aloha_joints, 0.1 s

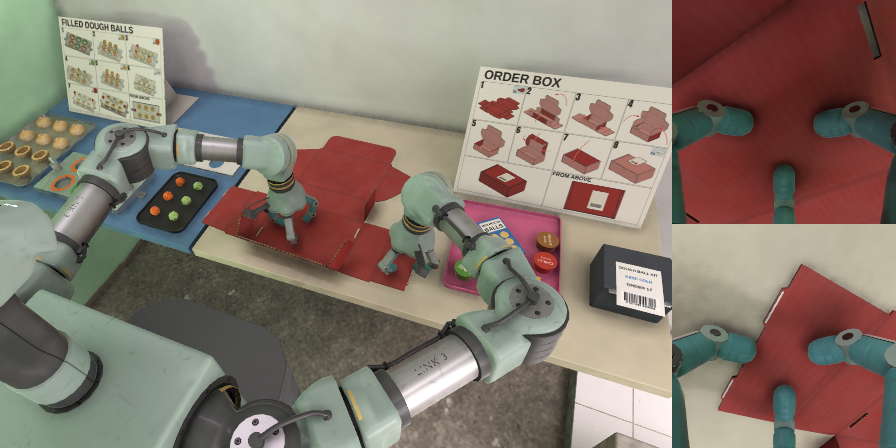R joints 87 46 -92 93 122 -94 -13, 525 -242 805, 1 16 -99, 5 99 16, 43, tips 0 -31 133, 24 14 133, -25 15 133. L joints 96 14 -106 80 125 -89 -3, 543 38 805, 0 -2 -100, 6 100 -2, 52, tips 0 33 134, 30 -17 135, -30 -17 135. Torso joints 250. Base. Camera -16 -370 1593, 58 30 -76, 37 -92 -8
[1.671, 0.242, -1.858, 1.403, 2.180, -1.559, -0.045, 0.36, 0.000, 0.033, 0.134, 0.030, -0.017, 0.135, -0.030, -0.017, 0.135, 1.520, 0.811, -1.612, 1.627, 2.130, -1.642, -0.224, 0.30, 0.000, -0.031, 0.133, 0.024, 0.014, 0.133, -0.025, 0.015, 0.133, 0.250, 0.000, 0.000, 0.000]

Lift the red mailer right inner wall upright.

[1.636, 0.225, -1.876, 1.382, 2.149, -1.547, -0.050, 0.52, 0.000, 0.033, 0.135, 0.039, -0.026, 0.143, -0.044, -0.029, 0.142, 1.438, 0.882, -1.507, 1.588, 2.214, -1.536, -0.409, 0.27, 0.000, -0.027, 0.133, 0.024, 0.015, 0.132, -0.024, 0.014, 0.133, 0.249, 0.000, 0.000, 0.000]
